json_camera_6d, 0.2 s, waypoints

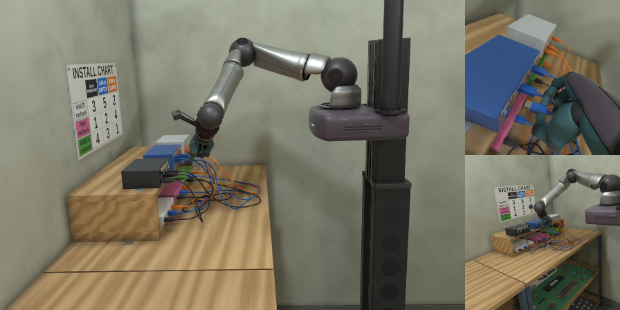R -144 27 1467, -33 89 31, 5 -31 95, 3, tips 19 33 106, 19 58 108, 7 45 63, -10 43 56, -22 42 51. Base. Camera 496, -5 -97 -22
{"arm": {"position": [-0.144, 0.027, 1.467], "rotation": [-0.943, -0.327, -0.061, 0.046, -0.310, 0.950], "gripper": 0.003, "thumb": [0.019, 0.033, 0.106], "index": [0.019, 0.058, 0.108], "middle": [0.007, 0.045, 0.063], "ring": [-0.010, 0.043, 0.056], "little": [-0.022, 0.042, 0.051]}, "base": [0.000, 0.000, 0.000]}

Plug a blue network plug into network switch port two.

{"arm": {"position": [-0.144, 0.027, 1.466], "rotation": [-0.943, -0.328, -0.062, 0.046, -0.310, 0.950], "gripper": 0.000, "thumb": [0.021, 0.049, 0.097], "index": [0.022, 0.042, 0.097], "middle": [0.007, 0.045, 0.063], "ring": [-0.010, 0.042, 0.056], "little": [-0.022, 0.041, 0.052]}, "base": [0.000, 0.000, 0.000]}
